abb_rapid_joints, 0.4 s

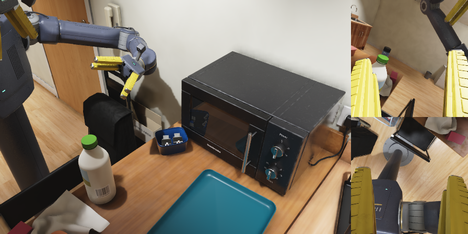R joints 129 42 -71 121 -93 139 -134, 311 -191 1398, 0 0 -100, -11 -99 0, 110. L joints 68 35 -71 106 -21 44 -67, 502 -54 1243, -26 -94 20, -78 33 54, 110. Camera 861 -839 1738, -14 78 -62, 99 17 -1
T_ROB_R: MoveAbsJ [128.8,41.8,-71.2,120.7,-92.6,139.0,-133.8], vmax, fine, tool0;
T_ROB_R: g_MoveTo 110.1;
T_ROB_L: MoveAbsJ [68.5,35.2,-71.5,105.7,-20.6,44.4,-67.1], vmax, fine, tool0;
T_ROB_L: g_MoveTo 110.1;

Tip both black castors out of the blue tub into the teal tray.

T_ROB_L: MoveAbsJ [69.8,36.3,-80.1,116.0,-7.9,0.7,-43.9], vmax, fine, tool0;
